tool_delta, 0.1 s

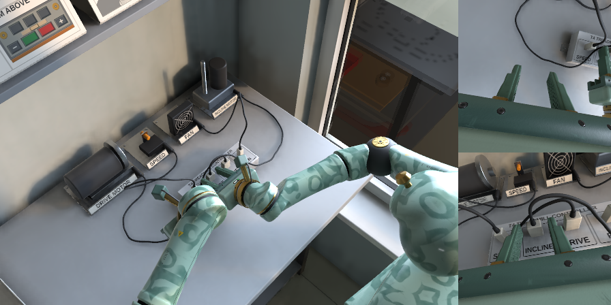R -57 1098 728, -64 44 63, 70 0 71, 42. L -125 1019 540, -31 90 30, 70 0 72, 42. Base. Camera 1162, -1 81 59, 100 1 0

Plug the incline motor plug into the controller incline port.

R500500496500500500501 L500500501 B500500500
